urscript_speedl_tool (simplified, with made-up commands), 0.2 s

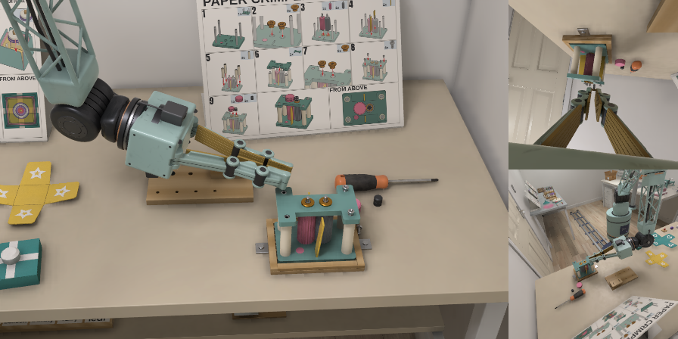R 34 727 882, 95 24 -21, 21 0 98, 9. Base. Camera 869, 0 63 77, 100 0 0

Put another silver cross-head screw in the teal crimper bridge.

speedl(in_tool([0.004, 0.000, 0.003, 0.00, 0.00, 0.00]), a=5)
rq_move(254)
set_base([0.000, 0.000, 0.00])
